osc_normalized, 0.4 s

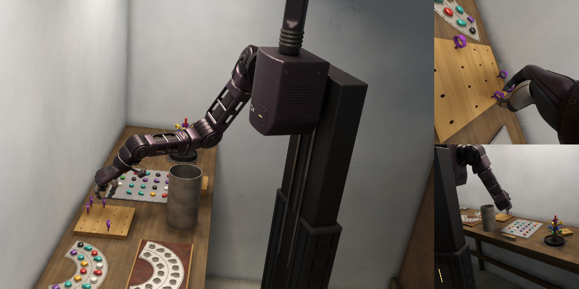R 528 -190 914, 3 -21 -98, 99 17 0, 9, tips 13 24 104, 13 55 105, 6 37 62, -8 34 55, -18 33 50. Base. Camera 683 1199 1740, -32 -86 -41, -95 31 10

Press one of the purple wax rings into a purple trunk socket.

[-0.002, -0.004, -0.095, 0.000, 0.000, 0.000, 0.70, 0.000, 0.000, 0.000, 0.000, 0.000, 0.000, 0.000, 0.000, 0.000, 0.000, 0.000, 0.000, 0.000, 0.000, 0.000, 0.000, 0.000, 0.000]
